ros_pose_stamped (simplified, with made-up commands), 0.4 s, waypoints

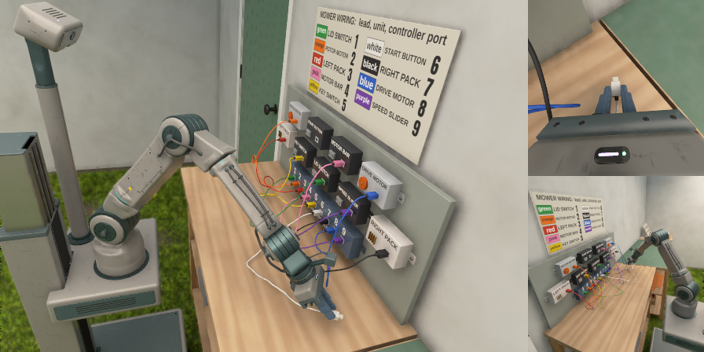R 574 -412 872, 54 -34 -77, -52 -85 1, 17. Base. Camera 196 -908 1562, 29 83 -48, 95 -29 7
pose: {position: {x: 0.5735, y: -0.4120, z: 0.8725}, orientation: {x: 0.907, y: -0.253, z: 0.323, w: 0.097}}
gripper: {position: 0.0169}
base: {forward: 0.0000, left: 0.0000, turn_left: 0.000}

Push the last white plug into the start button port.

pose: {position: {x: 0.4941, y: -0.3230, z: 0.9553}, orientation: {x: 0.960, y: -0.188, z: 0.202, w: 0.043}}
gripper: {position: 0.0000}
base: {forward: 0.0002, left: 0.0000, turn_left: 0.000}
